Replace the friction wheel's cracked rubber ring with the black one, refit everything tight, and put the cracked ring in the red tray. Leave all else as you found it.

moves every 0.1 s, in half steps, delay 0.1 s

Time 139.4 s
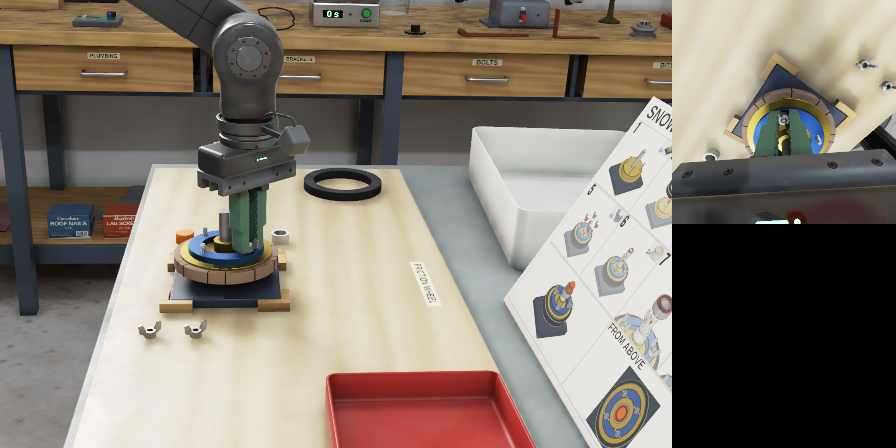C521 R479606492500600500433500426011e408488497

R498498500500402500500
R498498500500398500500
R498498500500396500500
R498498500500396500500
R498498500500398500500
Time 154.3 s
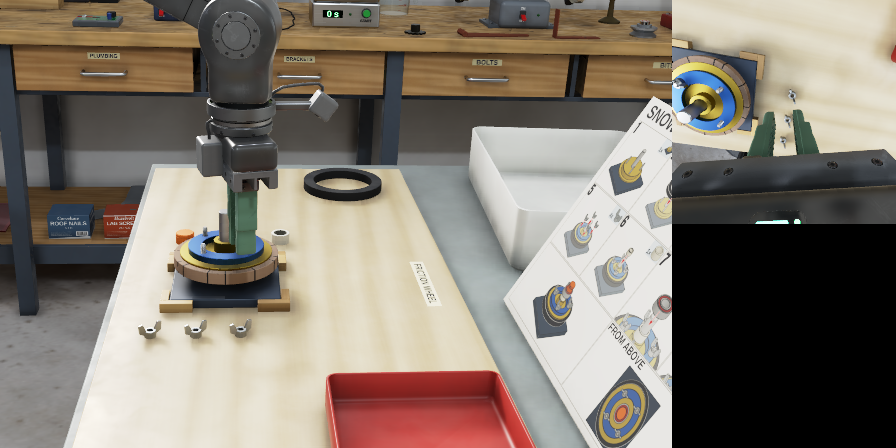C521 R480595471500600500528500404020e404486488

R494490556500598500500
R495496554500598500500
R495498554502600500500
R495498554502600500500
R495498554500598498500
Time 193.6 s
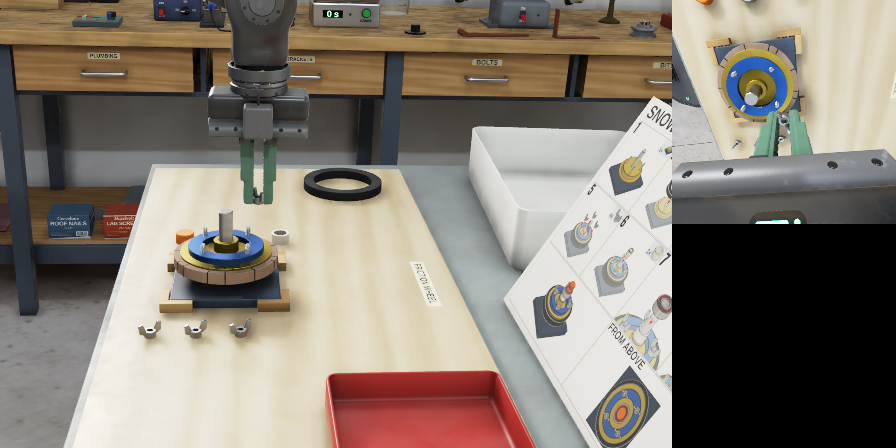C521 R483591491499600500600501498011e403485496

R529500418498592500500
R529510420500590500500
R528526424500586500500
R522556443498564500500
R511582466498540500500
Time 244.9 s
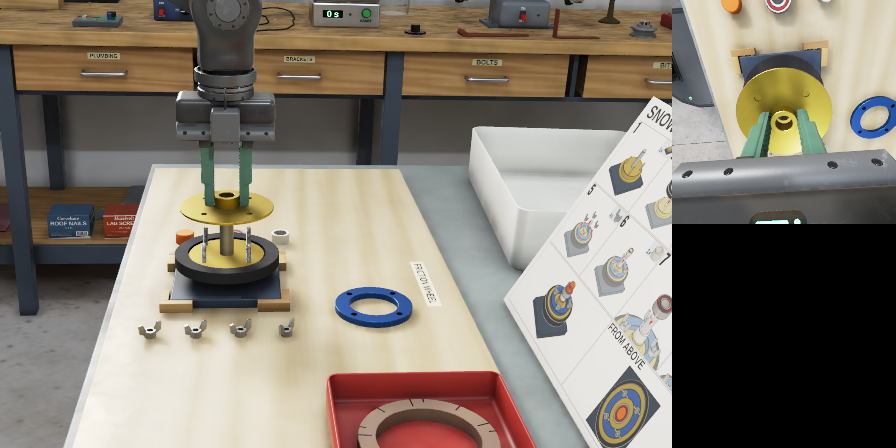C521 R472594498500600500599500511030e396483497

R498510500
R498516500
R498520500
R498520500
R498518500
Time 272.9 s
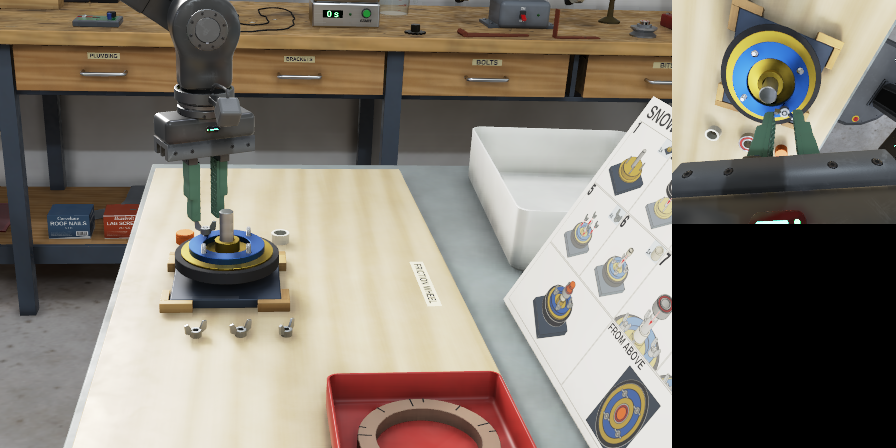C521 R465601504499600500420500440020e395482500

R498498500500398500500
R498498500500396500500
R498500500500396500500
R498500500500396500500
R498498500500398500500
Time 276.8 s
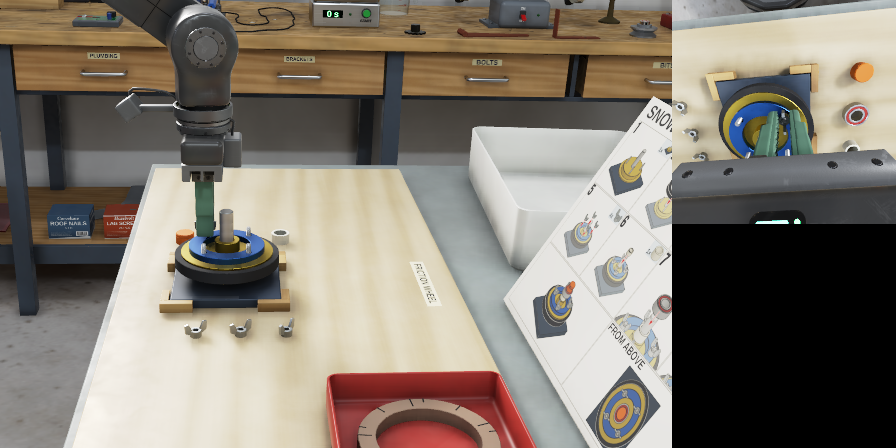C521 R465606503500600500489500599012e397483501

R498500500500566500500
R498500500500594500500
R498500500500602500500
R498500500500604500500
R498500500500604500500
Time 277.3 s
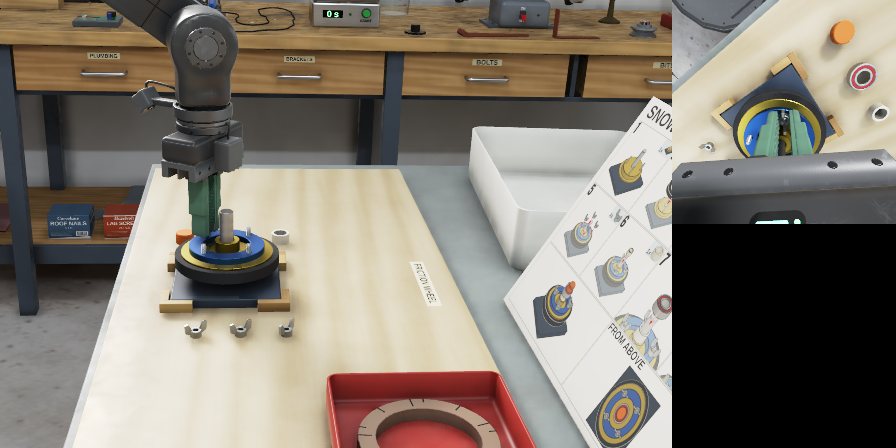C521 R465606504500600500549500587012e397483501

R498500500500604500500
R498500500500606500500
R498500500500606500500
R498500500500604500500
R498500500500604500500
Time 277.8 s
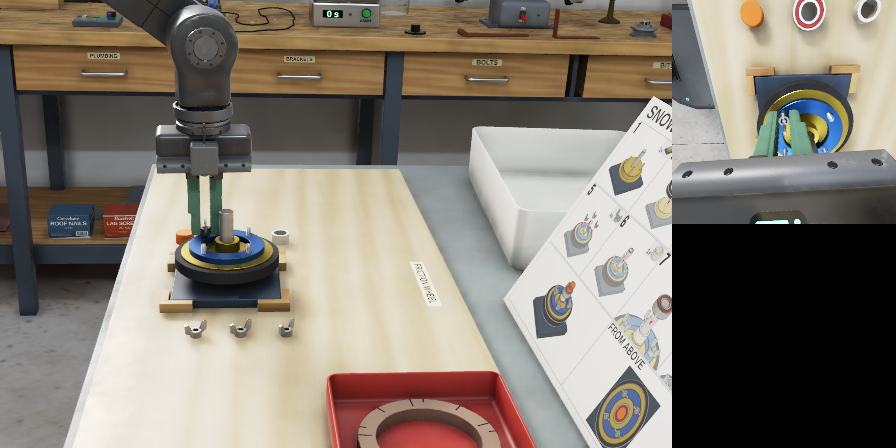C521 R465606504500600500600500507012e397483501

R498500500500604500500
R498500500500604500500
R498500500500604500500
R498500500500606500500
R498500500500606500500
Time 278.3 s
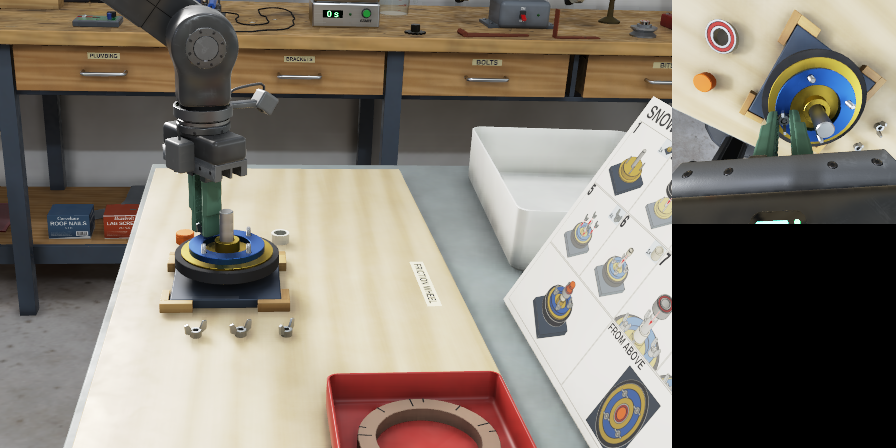C521 R465606504500600500561500421012e397484501

R498500500500604500500
R498500500500604500500
R498500500500604500500
R498500500500604500500
R498500500500604500500
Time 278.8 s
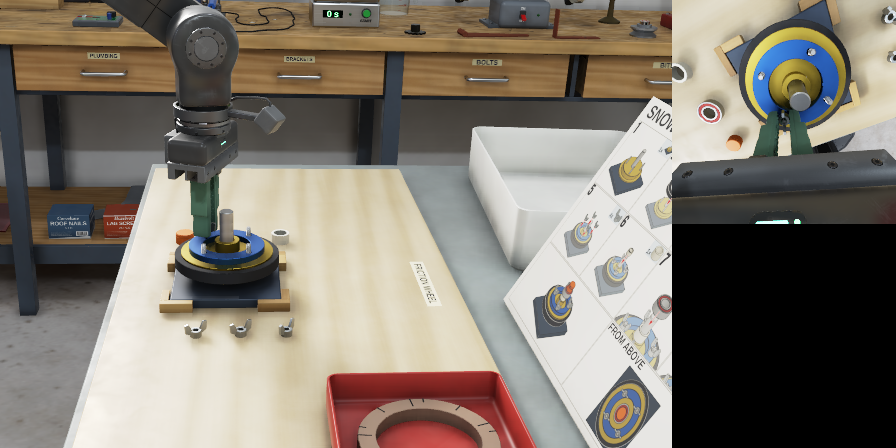C521 R465606503500600500467500406012e398484501

R498500500500606500500
R498500500500606500500
R498500500500604500500
R498500500500604500500
R498500500500604500500
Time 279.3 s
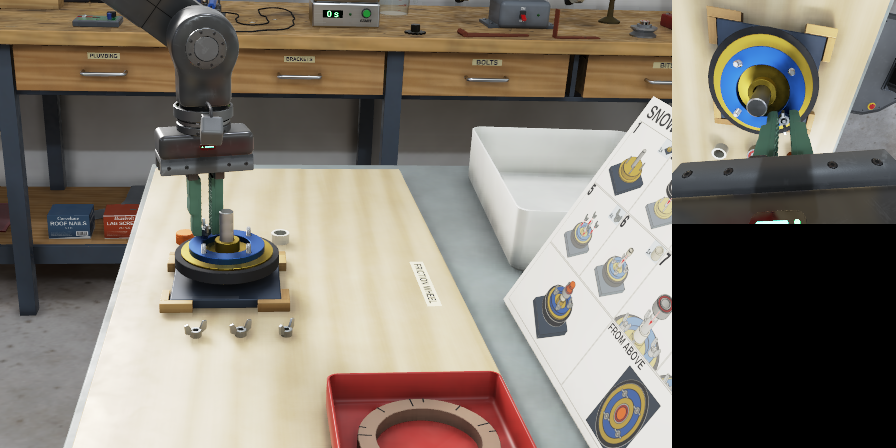C521 R465606503500600500403500476012e398484501

R498500500500604500500
R498500500500604500500
R498500500500606500500
R498500500500606500500
R498500500500580500510
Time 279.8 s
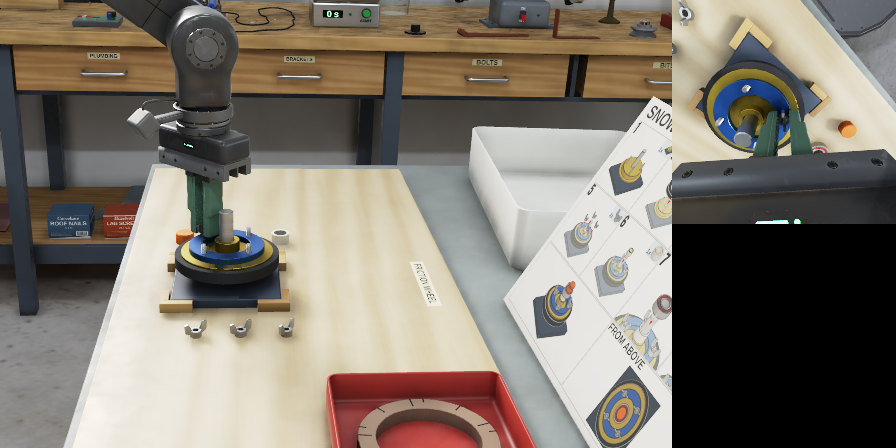C521 R465606503500600500426500568012e398484501

R498500500500538500508
hold
hold
R498490500500496500500
R498470500500488500500
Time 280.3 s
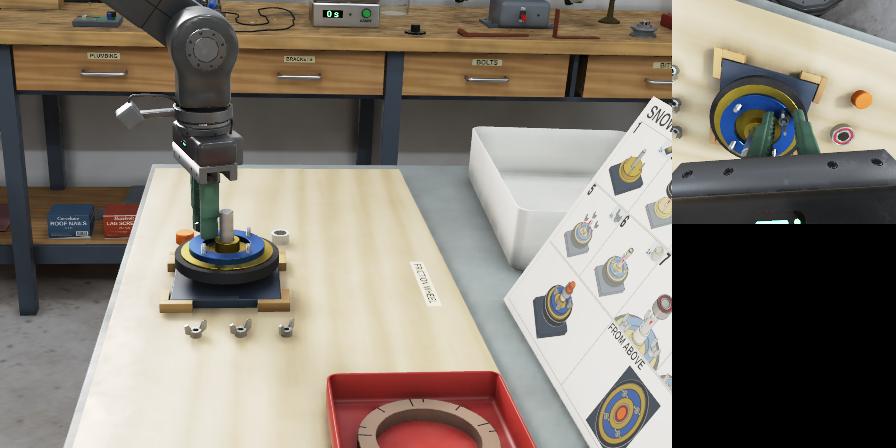C521 R465606503500600500456500590020e398484501

R498466500500464500500
R498480500500428498500
R500496500500404500500
R500500500500398500500
R500500500500398500500
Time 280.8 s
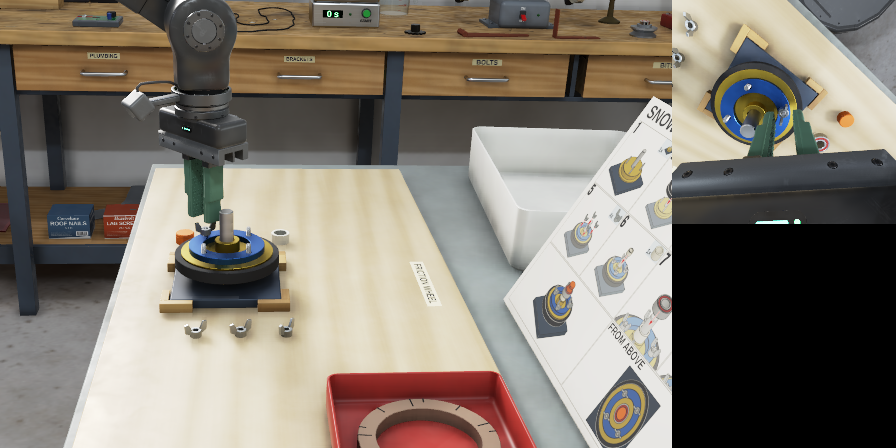C521 R464601503500600500425500566020e394482500

R498498498500398500500
R498498500500396500500
R498498500500396500500
R498500500500396500500
R498500500500398500500
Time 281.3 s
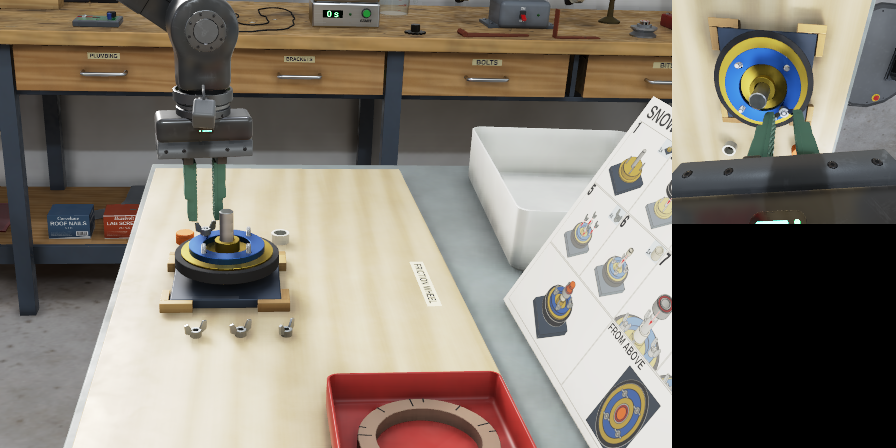C521 R465601504500600500403500475020e394482500

R498498500500398500500
R498498500500396500500
R498498500500396500500
R498500500500398500500
R498500498500398500500
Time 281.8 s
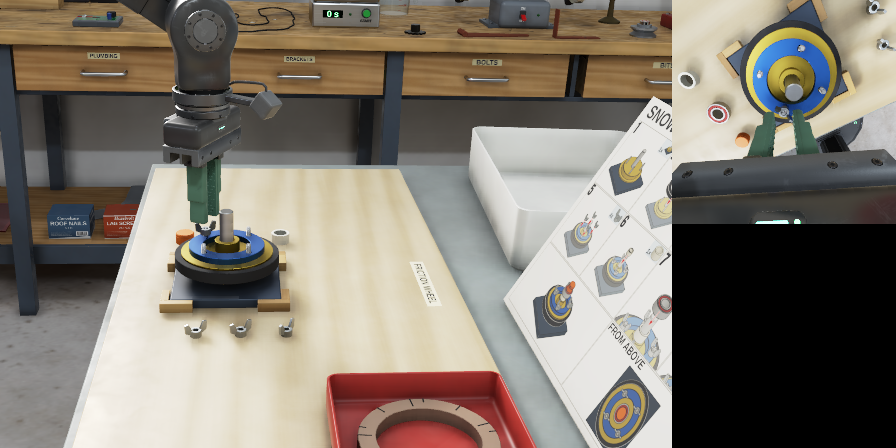C521 R465601504500600500476500403020e394482500

R498498498500396500500
R498498500500396500500
R498498500500396500500
R498500500500396500500
R500500500500398500500
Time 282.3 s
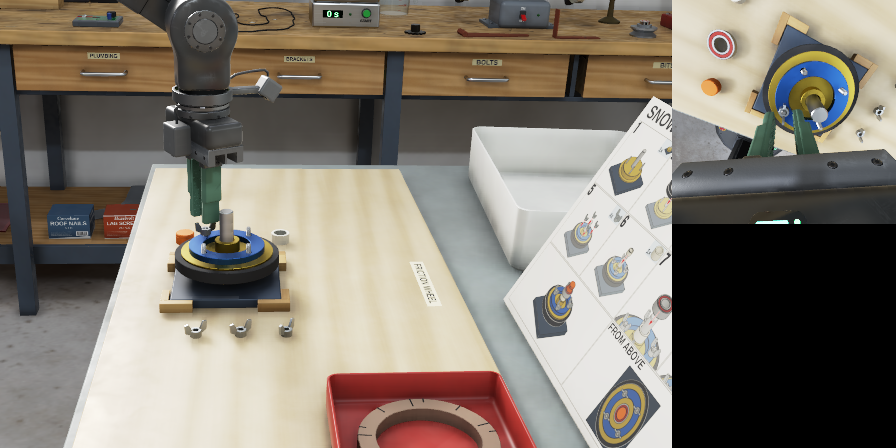C521 R465601503500600500567500426020e394482500

R498498500500398500500
R498498500500396500500
R498498500500396500500
R498500500500398498500
R498500500500398498500
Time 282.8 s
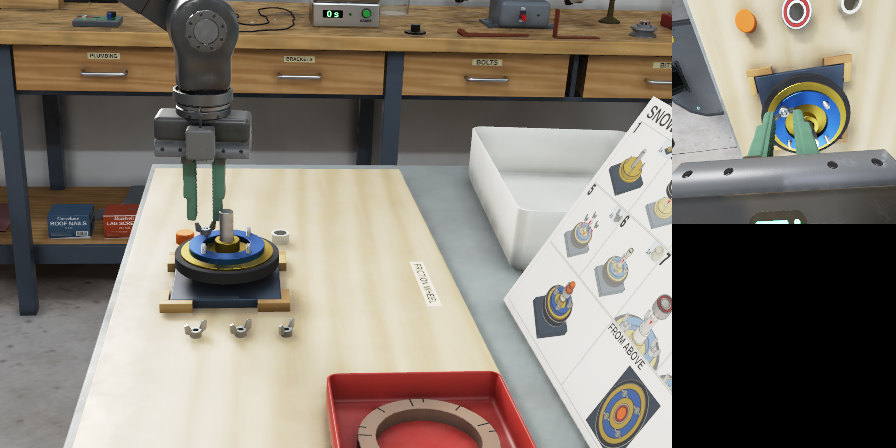C521 R465601503500600500599500514020e395482500

R498498500500396500500
R500498500500396500500
R498500500500398500500
R498500500500398500500
R498498500500396500500
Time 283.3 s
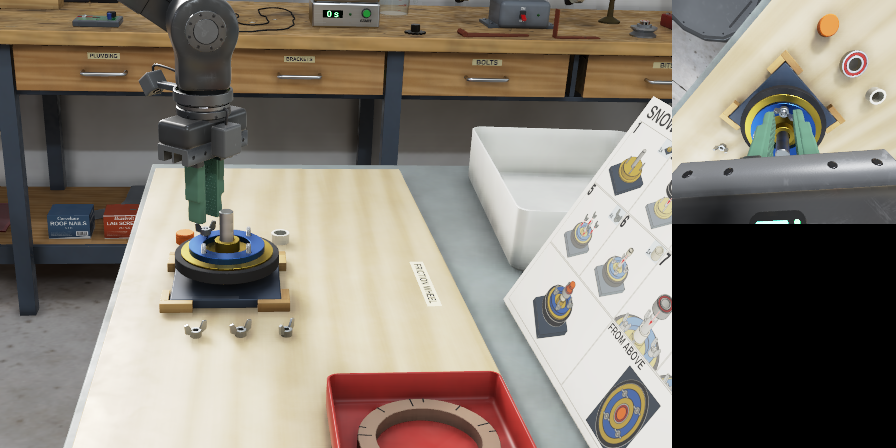C521 R465601503500600500544500590020e395482500

R498498500500420498500
R498498500500462498500
hold
hold
R498514500
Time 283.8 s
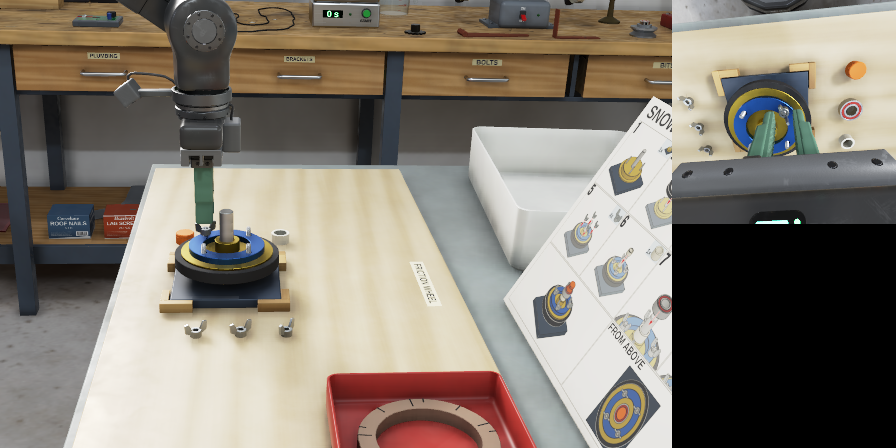C521 R465601504500600500489500599020e394482500

R500526498
R500524498500500502500
R498514500
hold
R496502499
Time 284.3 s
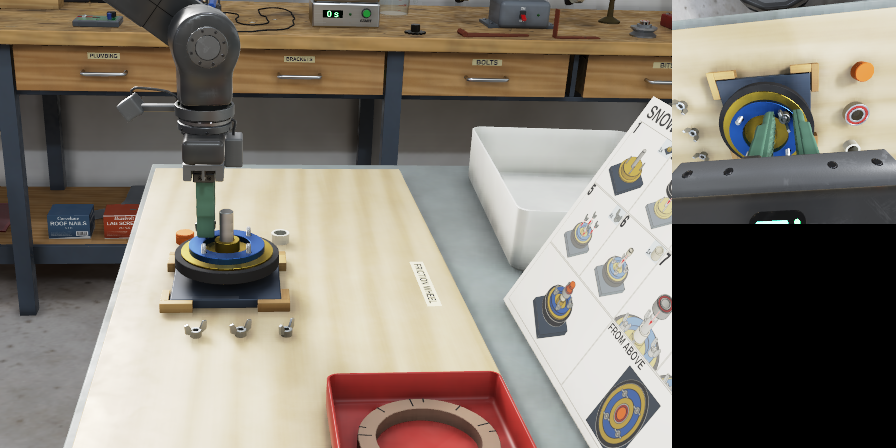C521 R465606503500600500489500599020e398484501

R498500500500500500480
hold
hold
hold
hold
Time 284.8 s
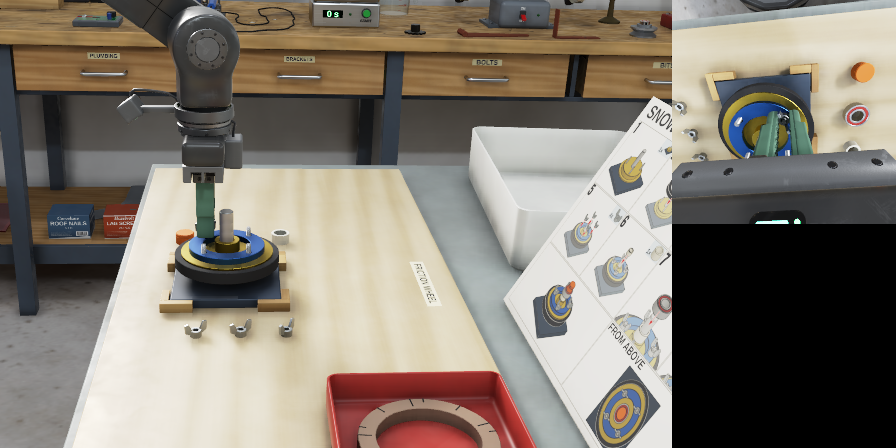C521 R465606504500600500489500599012e398484501

hold
R498498500500508498500
R498498500500544498500
R498500500500582500500
R498500500500600500500
R498500500500604500500
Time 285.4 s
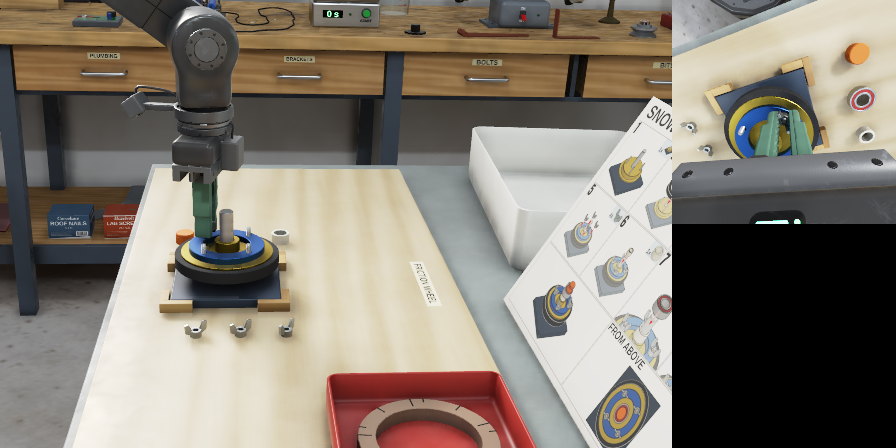C521 R465606503500600500512500599011e398484501

R498500500500604500500
R498500500500604500500
R498500500500606500500
R498500500500606500500
R498500500500604500500
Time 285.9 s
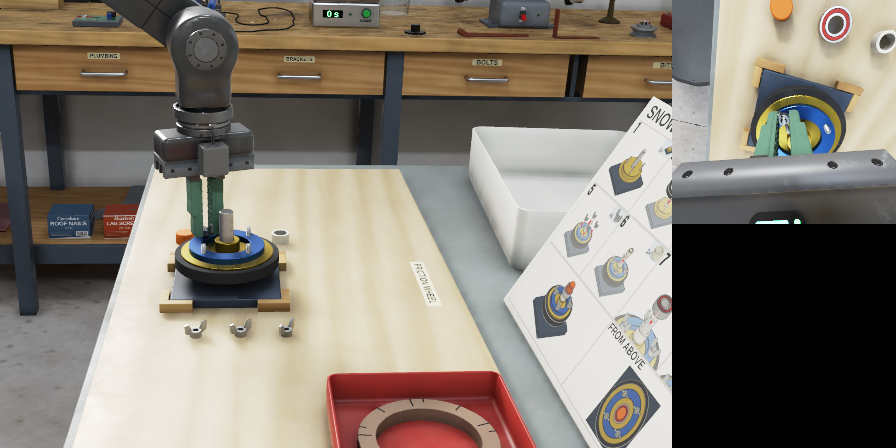C521 R465606503500600500593500536011e398484501

R498500500500604500500
R498500500500604500500
R500500500500604500500
R500500500500606500500
R500500500500606500500
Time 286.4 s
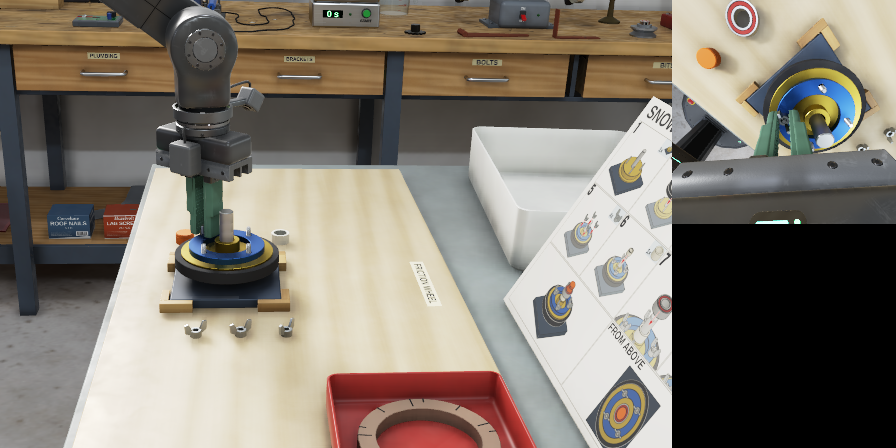C521 R465606503500600500587500450011e398484501

R500500500500604500500
R500500500500604500500
R500500500500604500500
R500500500500604500500
R500500500500604500500
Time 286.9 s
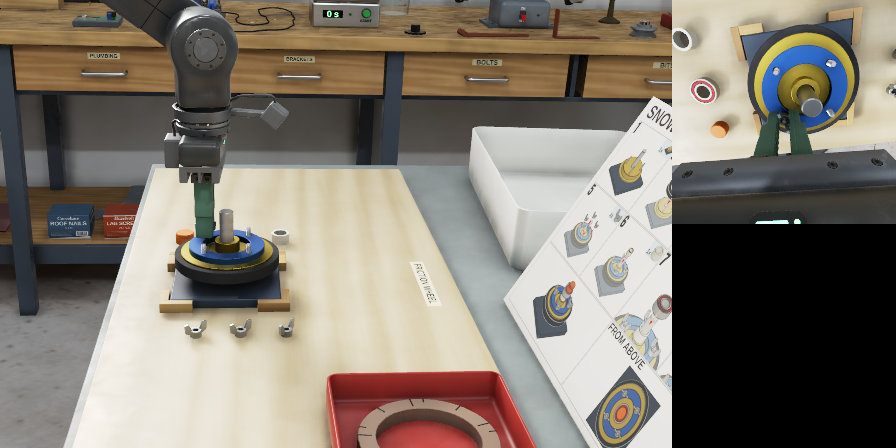C521 R465606504500600500496500400011e398484501

R500500498500604500500
R500500498500606500500
R500500498500606500500
R498500498500604500500
R498500498500604500500
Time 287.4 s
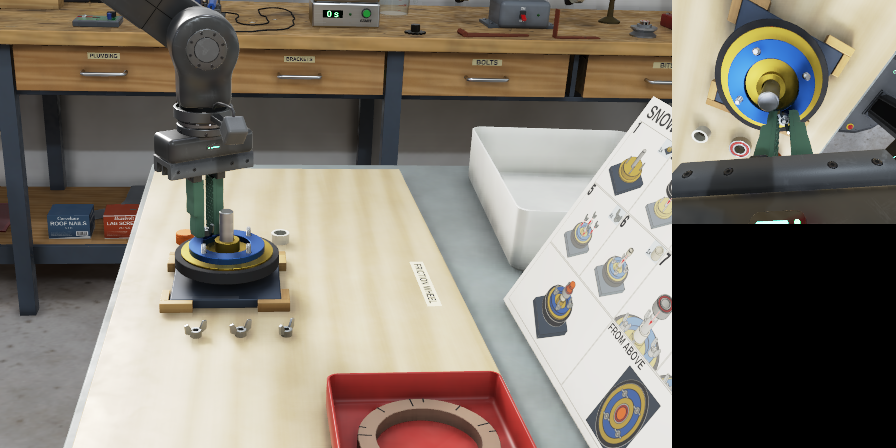C521 R465606504500600500414500449011e398484501

R498500498500604500500
R498500498500604500500
R498500498500606500500
R498500498500606500500
R498500498500604500500
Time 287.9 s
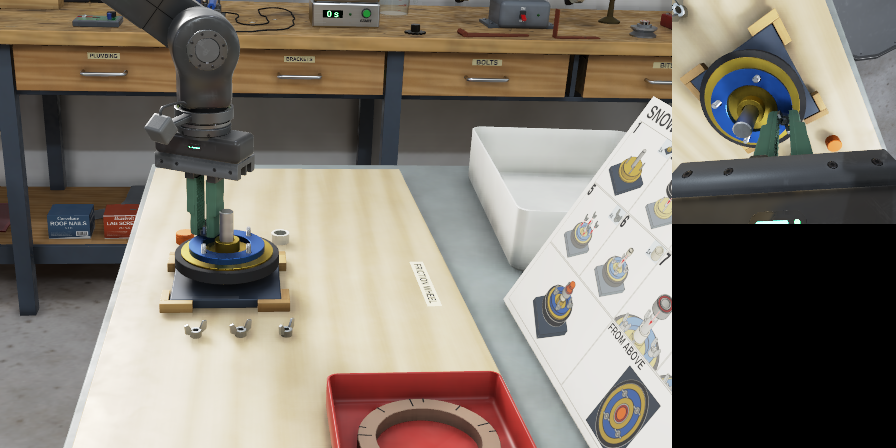C521 R465606504499600500410499543011e398484501

R498500498500596500510
R498500500500560500509
R498500500500522500500
hold
R498496500
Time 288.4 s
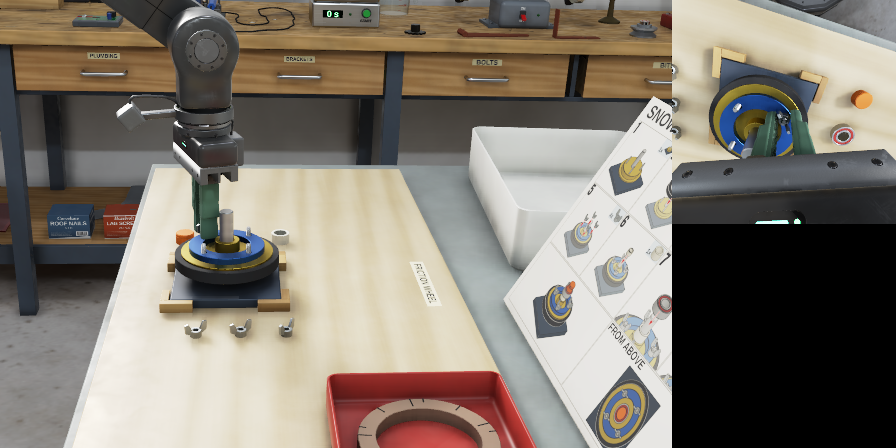C521 R465607504500600500456499590015e398484501

R498480500500492500500
R498464500500478500500
R498472500500446498500
R498490500500416500500
R500498500500402500500
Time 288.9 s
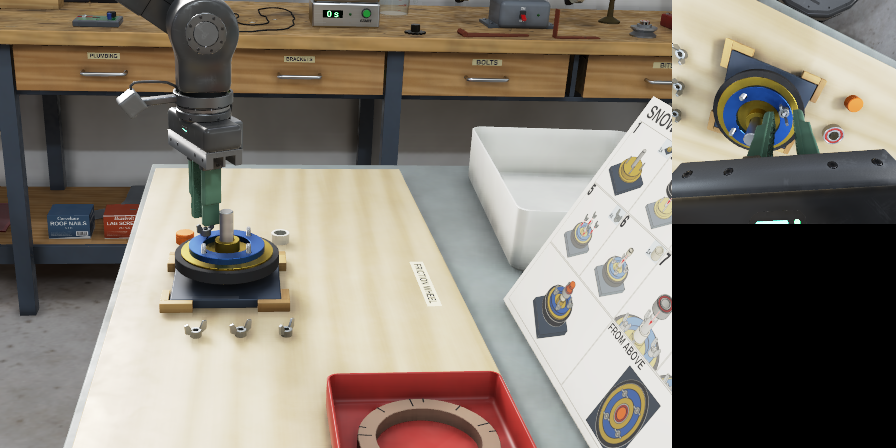C521 R465602504500600501439500579020e395482500

R500498500500400500500
R498498498500400500500
R498500500500400500500
R498500500500400500500
R498500500500400500500
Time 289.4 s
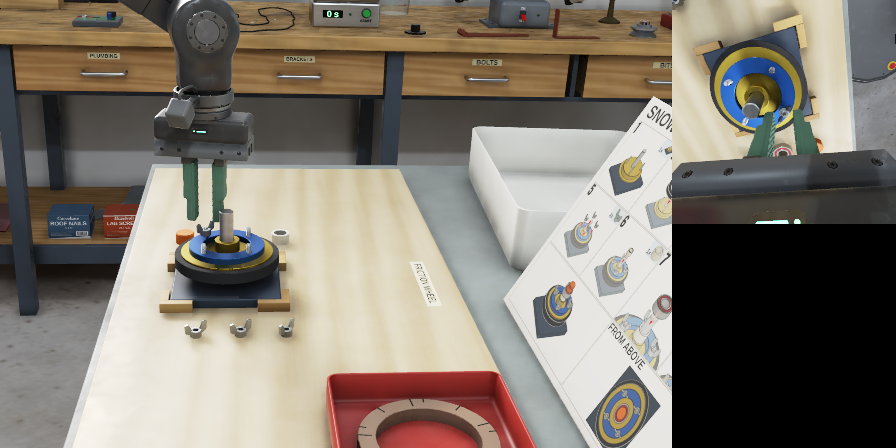C521 R465601503500600500400500507020e395482500

R498498500500400500500
R498498500500398500500
R498498500500398500500
R498500500500400500500
R498500500500400500500
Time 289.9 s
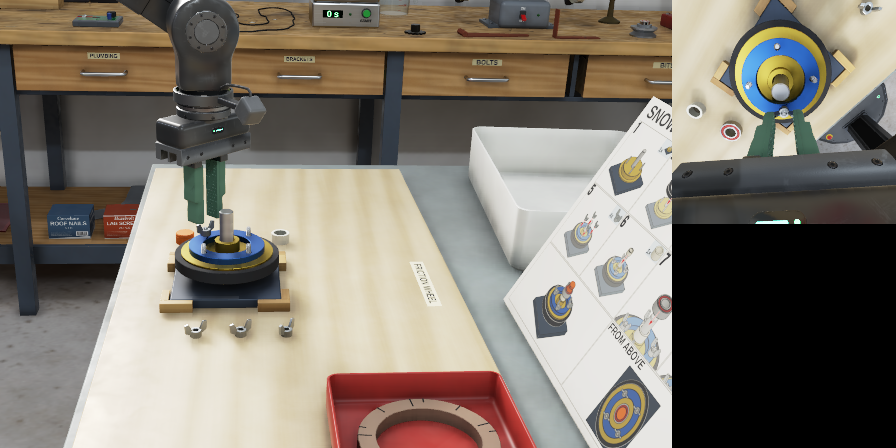C521 R465601504500600499445499417020e395482500

R498498500500400500500
R498498498500400500500
R498498498500400500500
R498500500500400500500
R500500500500398500500
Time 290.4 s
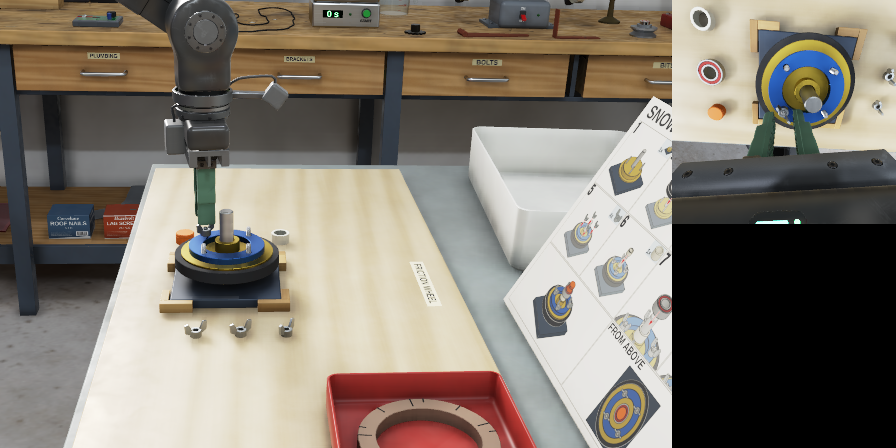C521 R465602503500600500535500406020e395482500

R500498500500398500500
R498498500500406500500
R498498500500442500500
R498500500500480500500
hold
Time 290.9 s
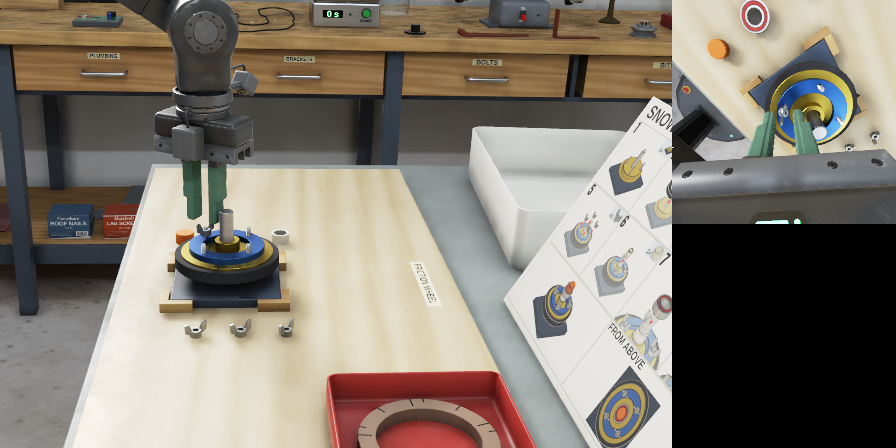C521 R465602503500600500592500460020e395482500

hold
R498512500500500500500
R498524500
R498524500500498500500
R498514500
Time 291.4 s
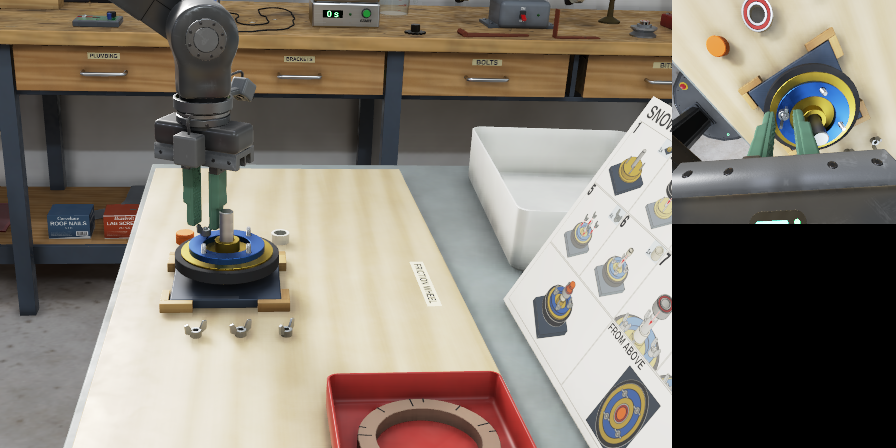C521 R465604503500600500593500464020e397483501

hold
hold
R498498500500500500480
hold
R498500500
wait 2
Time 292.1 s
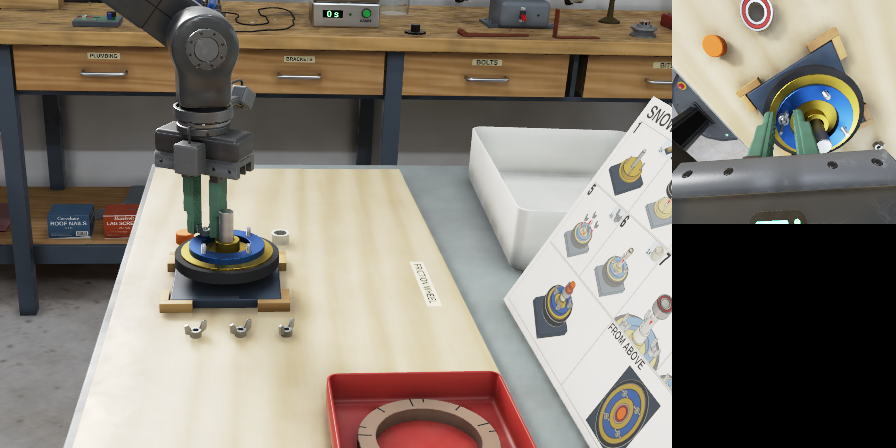C521 R465606504500600500594500465020e398484501

hold
R498498500500508500500
R498498500500544500500
R498498500500582500500
R498498500500600500500
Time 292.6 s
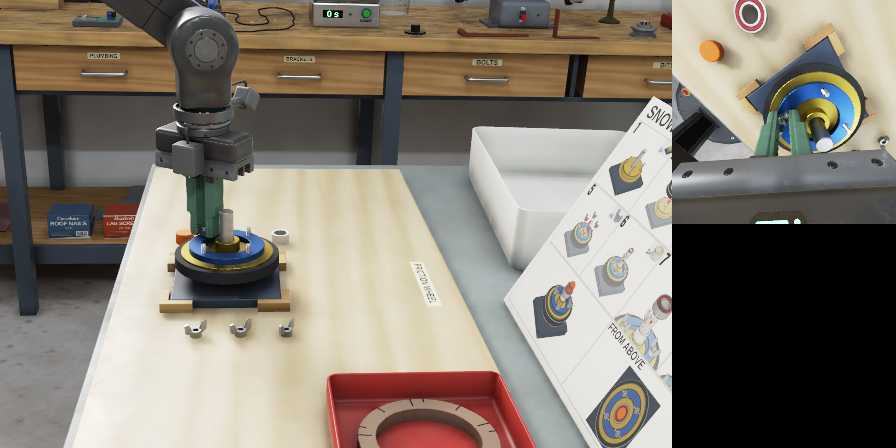C521 R465606504500600500588500452011e398484501

R498498500500602500500
R498498500500602500500
R498498500500602500500
R498498500500604500500
R498500500500604500500
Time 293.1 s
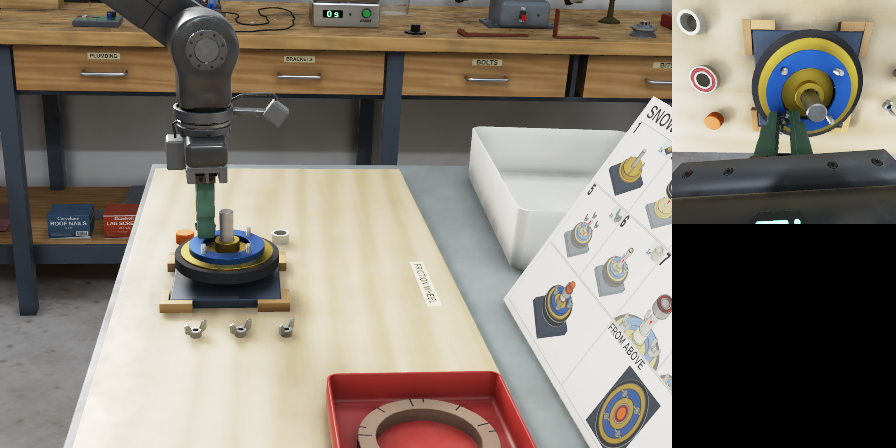C521 R465606504500600500511500401011e398484501

R498500500500602500500
R498500500500602500500
R498500500500602500500
R498500500500604500500
R498500500500604500500
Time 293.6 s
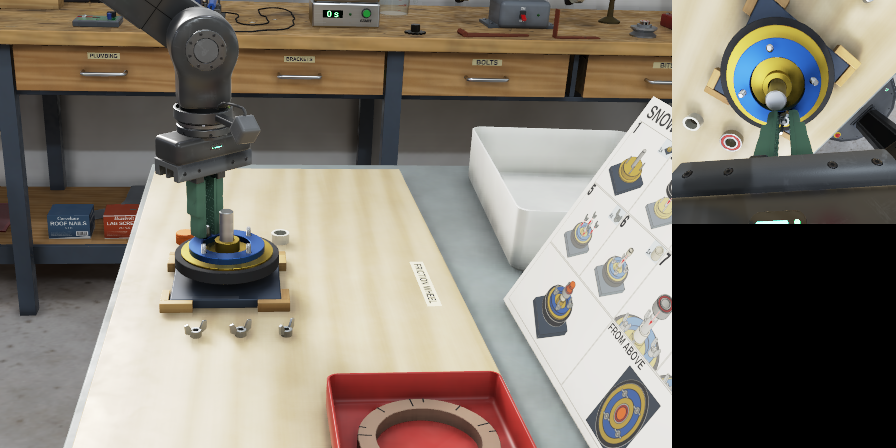C521 R465607503500600500431500428011e398484501

R498500500500602500500
R498500500500602500500
R498500500500604500500
R498500500500604500500
R498500500500602500500
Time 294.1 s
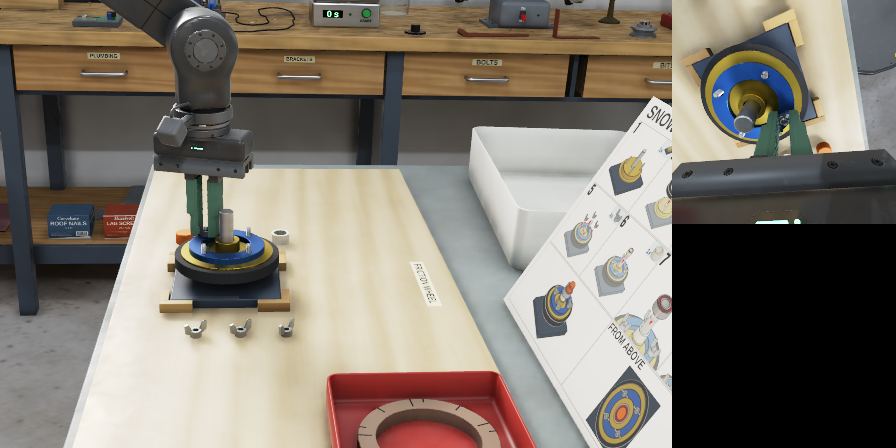C521 R465607503500600500404500526011e398484501

R498500500500602500500
R498500500500596500510
R498500500500560500509
hold
hold
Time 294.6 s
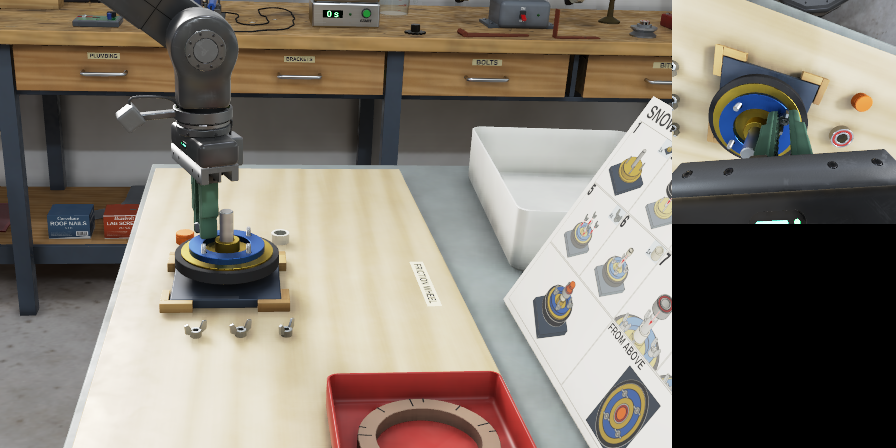C521 R465607503500600500455500589011e398484501

R498500500500500500500
hold
R498494500
R498478500500492500500
R498464500500478500500
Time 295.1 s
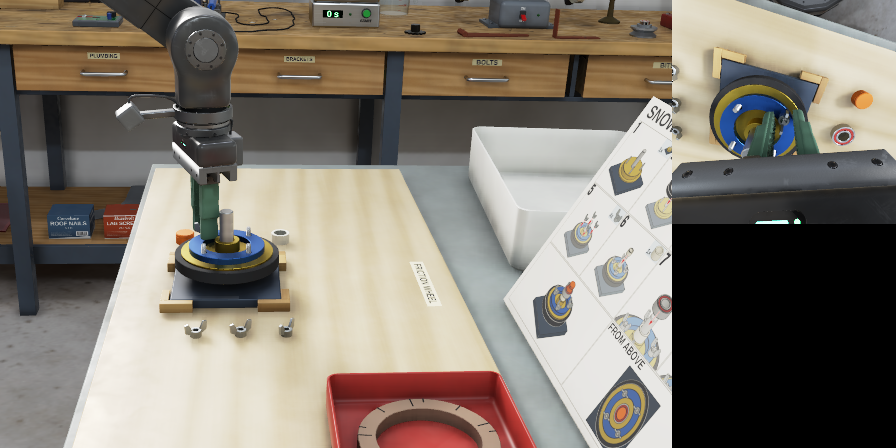C521 R465606504500600500455500589020e398484501

R498472500500446500500
R500490500500416500500
R500498500500400500500
R498500500500398500500
R498500500500398500500
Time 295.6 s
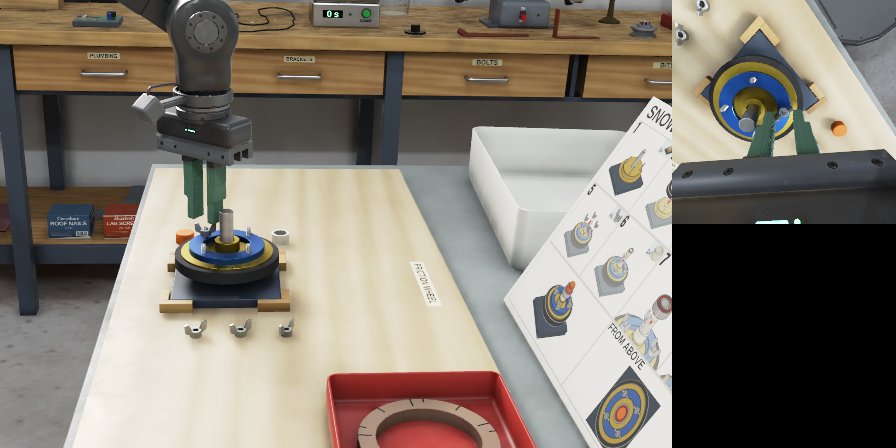C521 R465601504500600500409500542020e395482500

R498500500500398500500
R498498500500396500500
R498498498500396500500
R498498498500398500500
R498498500500398500500
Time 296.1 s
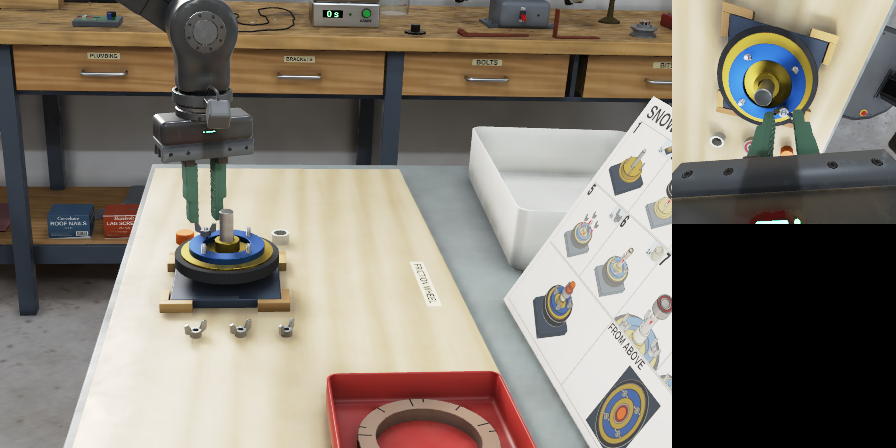C521 R465602503500600500410500457020e395482500

R498498500500398500500
R498500500500398500500
R500500500500398500500
R498500500500396500500
R498498500500396500500
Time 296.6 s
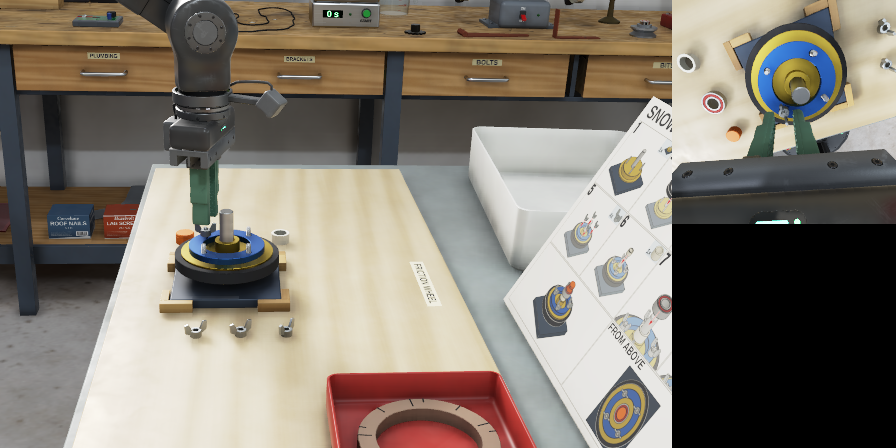C521 R465602503500600500484500401020e395482500

R498498500500398500500
R498498500500398500500
R498500500500398500500
R498500500500398500500
R500498500500398500500
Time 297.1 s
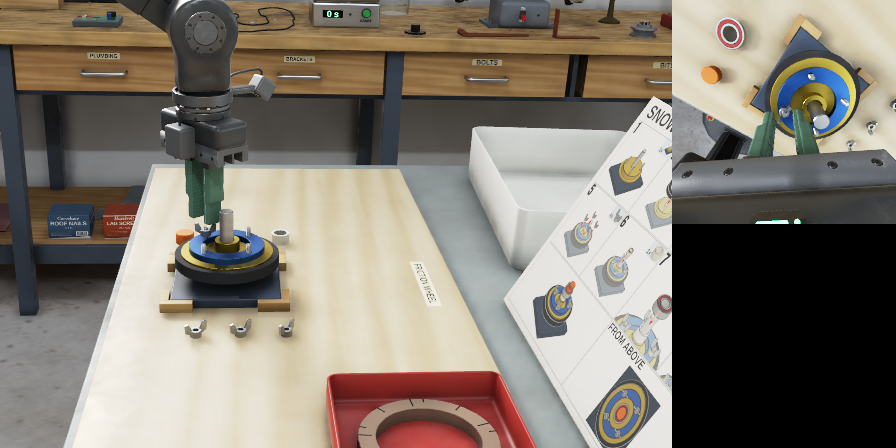C521 R465602504500600500579500438020e395482500

R500498500500396500500
R498500500500396498500
R498500500500398498500
R498498498500398500500
R498498498500398500500
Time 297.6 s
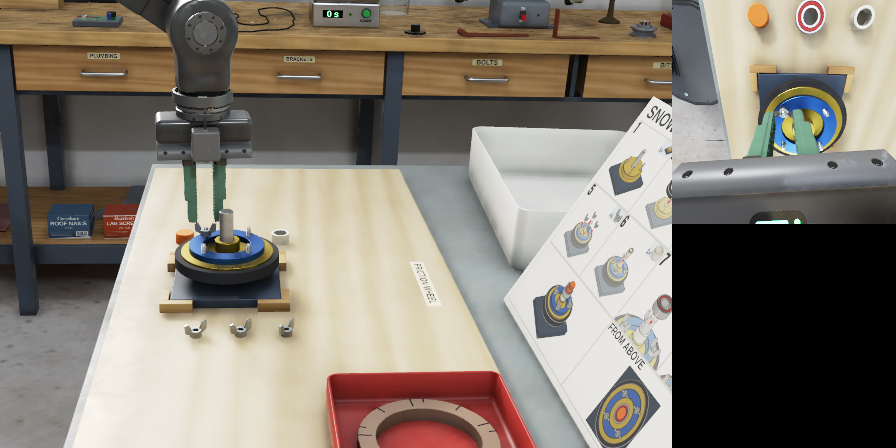C521 R465602504500600500595500531020e395482500

R498498500500398500500
R498498500500396500500
R498500500500404498500
R498500500500442498500
R498498500500480500500
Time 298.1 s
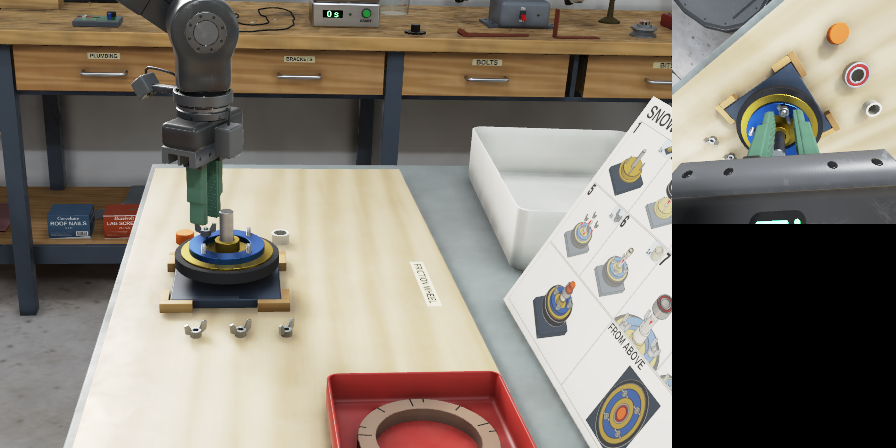C521 R465602503500600500539500592020e395482500

hold
R498500500500500500500
R498502500
R498514500
R498524500
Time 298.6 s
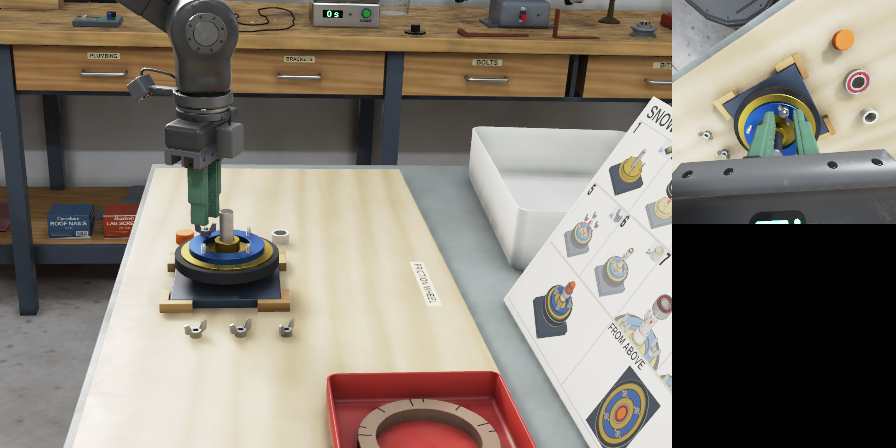C521 R465602504500600500531500595020e395482500

R498522500
R498514500
hold
hold
R498500500500500500480
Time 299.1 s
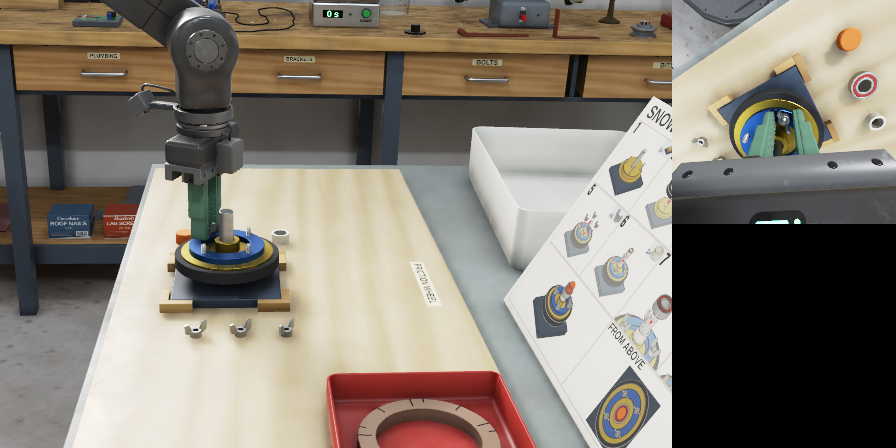C521 R465607504500600500531500595020e398484501

hold
hold
hold
hold
R498498500
R498498500500508500500
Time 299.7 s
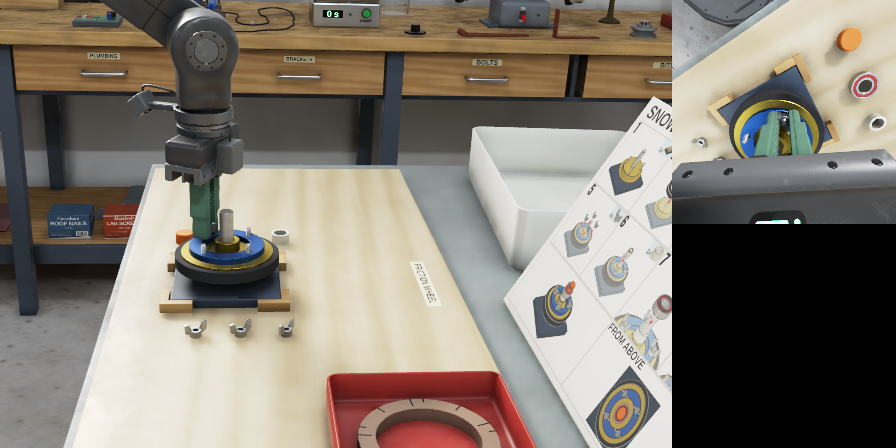C521 R465607504500600500531500595011e398484501

R498498500500546500500
R498498500500584500500
R498498500500602500500
R498498500500606500500
R498498500500606500500
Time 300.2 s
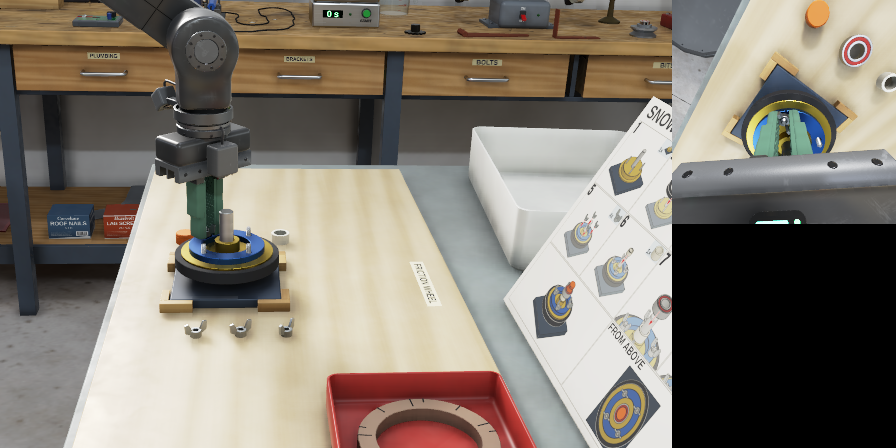C521 R465607504500600500575500567011e398484501

R498498500500604500500
R498498500500604500500
R498498500500606500500
R498498500500606500500
R498498500500606500500
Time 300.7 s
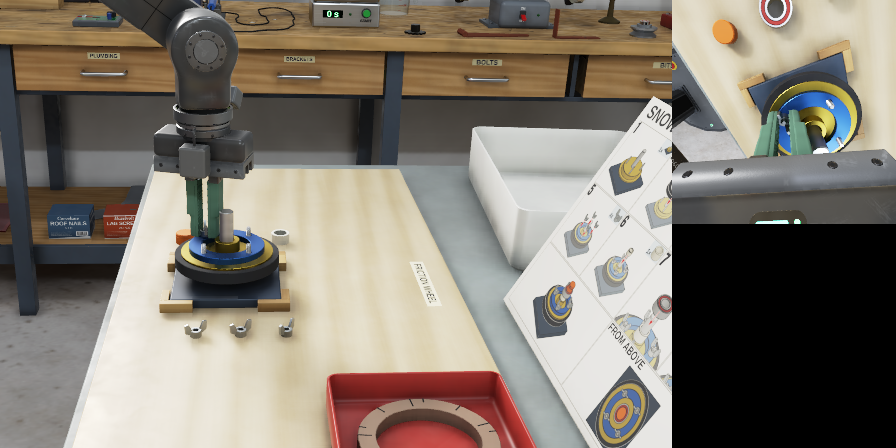C521 R465607504500600500596500473011e398484501

R498498500500606500500
R498498500500606500500
R498498500500606500500
R498498500500606500500
R498498500500606500500
